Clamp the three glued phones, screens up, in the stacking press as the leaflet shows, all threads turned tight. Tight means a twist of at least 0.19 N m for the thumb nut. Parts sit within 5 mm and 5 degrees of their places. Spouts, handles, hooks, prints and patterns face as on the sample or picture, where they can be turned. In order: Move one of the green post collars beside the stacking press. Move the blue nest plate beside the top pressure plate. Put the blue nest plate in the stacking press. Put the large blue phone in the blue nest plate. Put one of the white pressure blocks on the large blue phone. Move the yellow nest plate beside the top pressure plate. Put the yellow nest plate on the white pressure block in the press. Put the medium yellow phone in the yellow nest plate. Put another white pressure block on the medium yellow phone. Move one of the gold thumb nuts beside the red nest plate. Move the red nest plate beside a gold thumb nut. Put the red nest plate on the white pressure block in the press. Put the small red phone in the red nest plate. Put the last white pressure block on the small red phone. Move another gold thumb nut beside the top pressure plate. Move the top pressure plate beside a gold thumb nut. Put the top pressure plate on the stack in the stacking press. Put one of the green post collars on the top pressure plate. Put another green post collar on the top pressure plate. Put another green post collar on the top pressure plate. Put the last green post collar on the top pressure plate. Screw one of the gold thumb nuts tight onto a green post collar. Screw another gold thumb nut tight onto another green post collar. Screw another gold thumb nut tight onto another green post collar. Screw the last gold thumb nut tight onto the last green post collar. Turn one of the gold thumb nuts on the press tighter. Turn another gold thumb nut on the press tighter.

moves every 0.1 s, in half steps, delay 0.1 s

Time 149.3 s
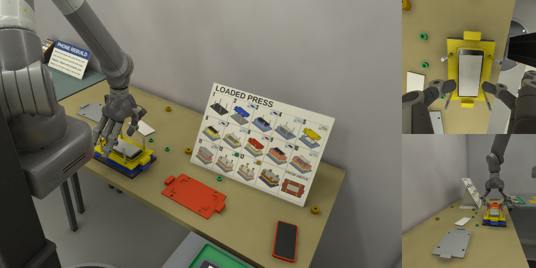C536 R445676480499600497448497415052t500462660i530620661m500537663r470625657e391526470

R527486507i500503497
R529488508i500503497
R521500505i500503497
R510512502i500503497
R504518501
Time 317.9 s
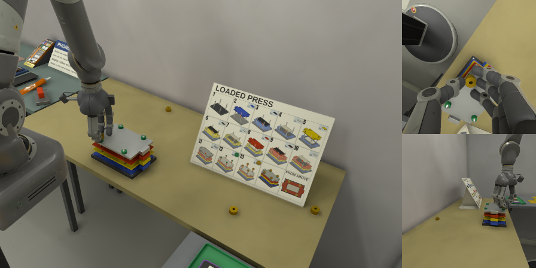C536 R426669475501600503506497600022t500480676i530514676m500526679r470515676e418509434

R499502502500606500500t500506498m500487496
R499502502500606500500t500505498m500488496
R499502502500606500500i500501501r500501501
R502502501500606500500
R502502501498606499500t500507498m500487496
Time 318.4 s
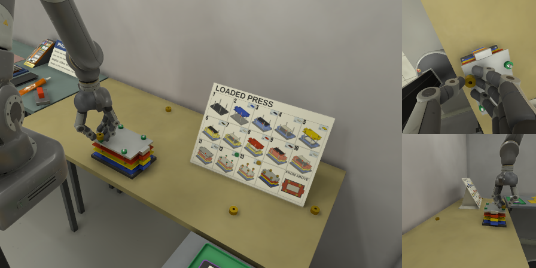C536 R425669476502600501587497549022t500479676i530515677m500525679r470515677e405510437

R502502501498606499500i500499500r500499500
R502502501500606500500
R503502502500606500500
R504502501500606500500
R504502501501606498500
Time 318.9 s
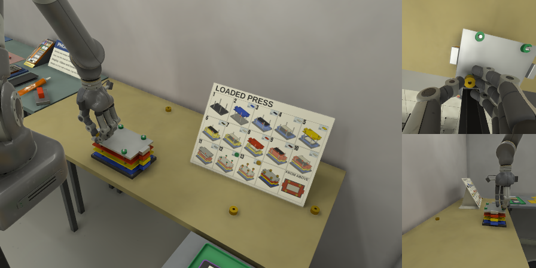C536 R425669477501600498583498444022t500478676i530514677m500524678r470515677e391515441

R504502501500606500500t500507498i500501500m500490497r500501500
R504502501500604500500
R504502501498596499500t500506498
R504502501498586499500
R503502500500568500500t500507498
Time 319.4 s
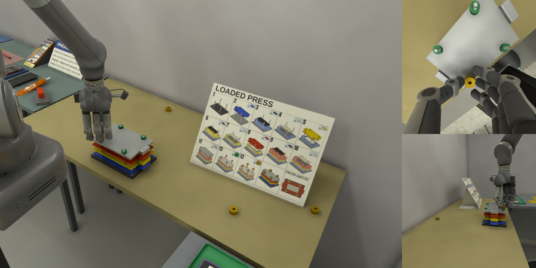C536 R426669477499600497504497400022t500478676i530515677m500524678r470516677e379521444

R504502498501550498500m500489497
R503502500500526500500t500507498
R503502500500508500500
hold
hold
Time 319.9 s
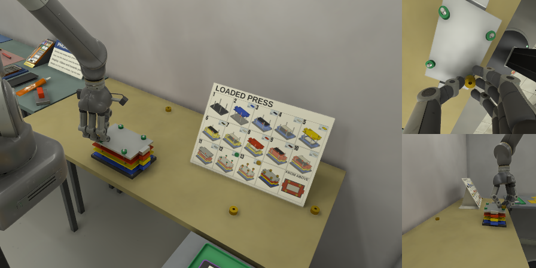C536 R426669477499600497480497402022t500479676i530515677m500524679r470516677e376522445

Rt500505499m500491498
Rt500502499m500497499
Rt500499500i500501500m500501500r500501500
Rt500498500i500503500m500502500r500503500
Rt500497500i500504500m500503500r500504500
Rt500496500i500505500m500504500r500505500
Rt500494500i500507501r500507501
Rt500496500i500507501m500500499r500506501
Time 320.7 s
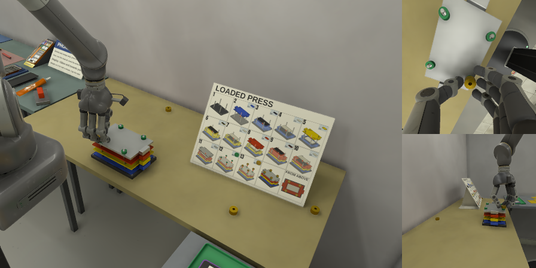C536 R427669477499600497480497402030t500475676i530520677m500529679r470520677e377522445

Rm500497499r500505501
hold
hold
Ri500501500
R500500500500496500500
R499500502500482500500
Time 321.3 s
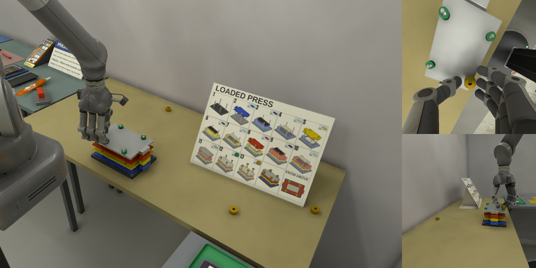C536 R427669477499600497481497402032t500472676i530526678m500527678r470526678e377522445

R499500502500462500500
R497500500500440500500
R496500499500420500500
R496498499500406500500
R496500499499400502500
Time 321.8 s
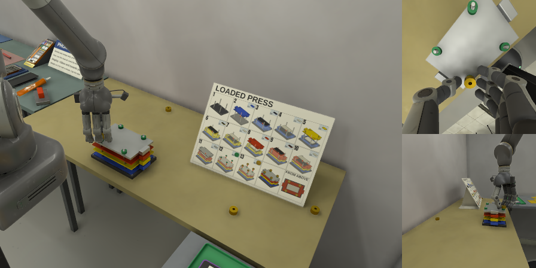C536 R426669477500600497534497406031t500472676i530526678m500527678r470526678e384518443

R495500497499398502500
R497500498499396502500
R499500494499396502500
R499500494499396502500
R499500494499396502500
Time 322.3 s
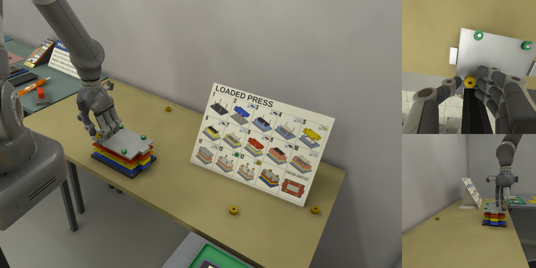C536 R425669476502600498597497477031t500472676i530526678m500527678r470526678e396513440

R502500494500396500500
R503500495500396500500
R504498498499398502500
R506500499497398500500
R507500500498396499500
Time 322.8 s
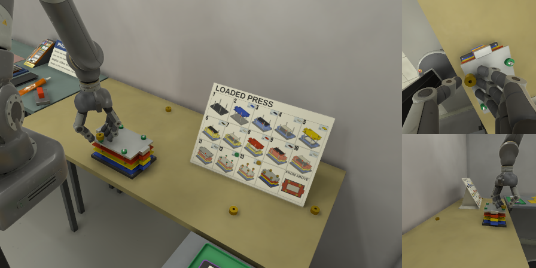C536 R426669475503600500572498569031t500472676i530526678m500527678r470526678e407511437

R506500502498396499500
R506500502497396500500
R505500503497396500500
R503500507500396500500
R500500507500398500500
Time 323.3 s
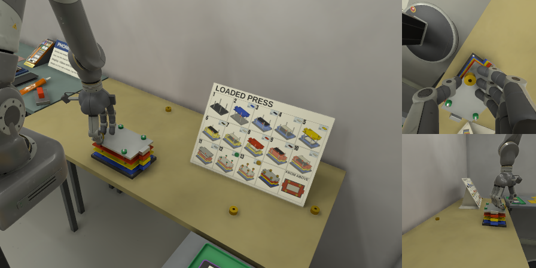C536 R427669476503600501480499598031t500472676i530526678m500527678r470526678e418510435

R500502507500398500500
R498502506501396498500
R495500507501396498500
R492500504500396500500
R492500504500396500500
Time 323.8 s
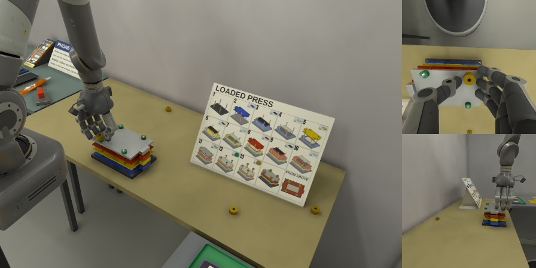C536 R426669478501600504407500536031t500472676i530526678m500527678r470526678e429511433

R493500503500396500500
R490500500500396500500
R490500498502396501500
R492500494502398501500t500505499i500497500m500496500r500496500
R493500493500404500500t500506499i500496500m500495500r500495500
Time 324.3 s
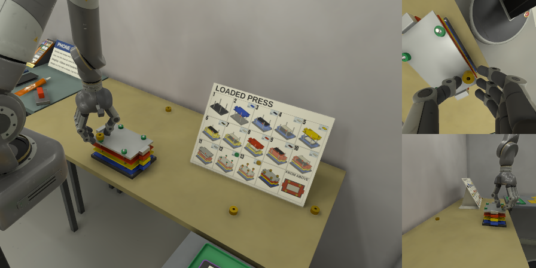C536 R424669478498600504414500449031t500472676i530526678m500527678r470526678e439514430

R495500494500414500500t500505500i500496500e532512493
R496502495502432501500t500499500i500496500m500495500r500495500e525510496
R498502496500452500500t500499500i500496500m500495500r500495500
R498500496500474500500i500496500m500495500r500495500
Ri500496500m500495500r500495500
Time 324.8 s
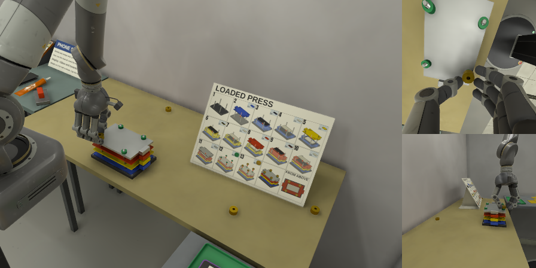C536 R423670477496600501472500404021t500475676i530520678m500519678r470519678e448517429

Ri500496500m500495500r500495500
Ri500496500m500499500r500495500
Ri500496500r500495500
Ri500496500r500495500
R502500501500502500500i500496500r500495500
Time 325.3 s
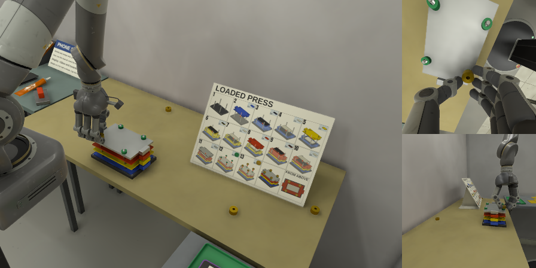C536 R423670477495600501472500404019t500474676i530514678m500517678r470511678e448517428

R500500503500518500500i500496500r500496500
R502500504500538500500i500501500r500499500
R503500507500562500500t500511497i500496498m500494498r500496498
R503500507500580500500t500521491i500490495m500488495r500491495
R504500508500592500500t500528487i500486494m500483493r500487493
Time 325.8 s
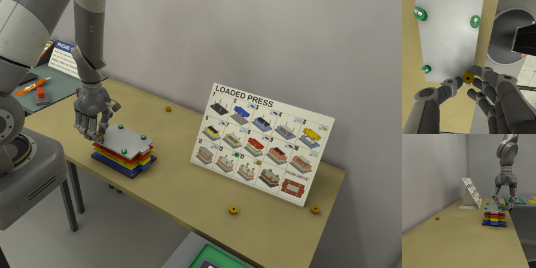C536 R423670478496600503440500420016t500477675i530511677m500517678r470506677e443515430

R508498506500600500500t500525488r500490495
R508498503500604500500i500486495m500483494
R509498501500606500500i500486494m500482493
R510498500500606500500r500499500
R509498497501604498500
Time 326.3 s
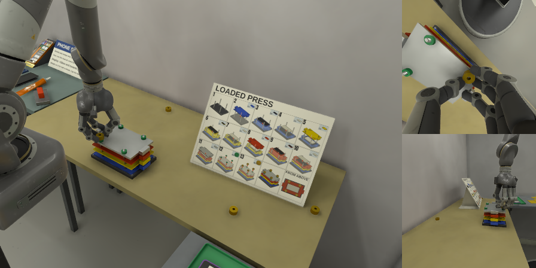C536 R426670479499600505400499494013t500480674i530510677m500516678r470494671e434512432

R509498494500604497500
R507498493498606499500
R507498490500606500500
R507498490500604500500
R504498488498604499500
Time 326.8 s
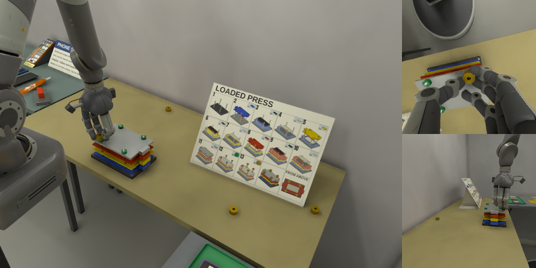C536 R428670478504600503449499586013t500480674i530510677m500517678r470494671e420511436

R501498488498604499500
R501498488498606499500
R498498489498604499500
R496498488498604499500
R495498489500604500500
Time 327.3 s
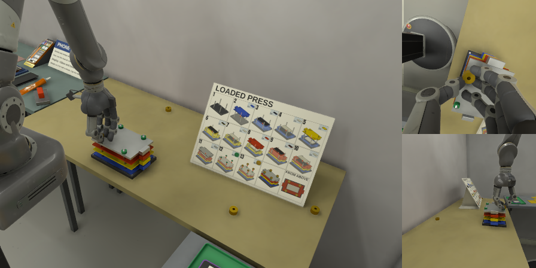C536 R429670475504600498545500589013t500480674i530510677m500517678r470494671e409511438

R494498491500604500500
R491498492499604502500
R492498494499604502500
R491498496499604502500e458508507
R490498498498604499500e455510508
